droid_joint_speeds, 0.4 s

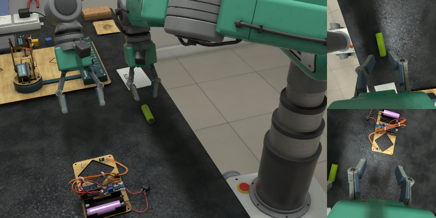R joints 119 -4 32 70 5 -46 98, 581 31 874, -7 50 -86, 99 13 -1, 69. L joints 102 -13 67 77 -71 -84 0, 424 -74 813, -4 26 -96, 99 10 -1, 34. Torso joints 226. Base. Camera 550 752 1371, -17 -79 -59, -98 21 0

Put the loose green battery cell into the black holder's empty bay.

[-0.01, 0.00, 0.01, -0.02, -0.01, 0.00, -0.02, 0.41, -0.02, -0.01, -0.04, -0.01, -0.01, 0.03, 0.00, 0.70, 0.000, 0.000, 0.000, 0.000]
